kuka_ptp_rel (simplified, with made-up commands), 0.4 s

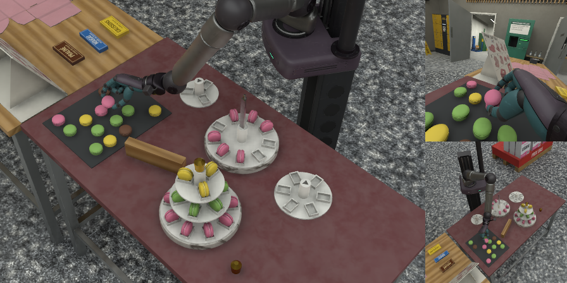R joints -37 68 -28 97 52 -41 34, 690 60 84, 68 5 -74, 55 -69 46, 22, tips 15 21 124, 15 72 125, 7 44 63, -10 41 57, -21 41 52. Torso joints 752. Base. Camera 664 1455 1439, -15 -64 -75, -98 22 1

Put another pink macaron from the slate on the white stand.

PTP_REL {A1 -3.90, A2 -4.25, A3 4.01, A4 -1.61, A5 30.98, A6 -3.24, A7 -37.18}
GRIP(7.5)
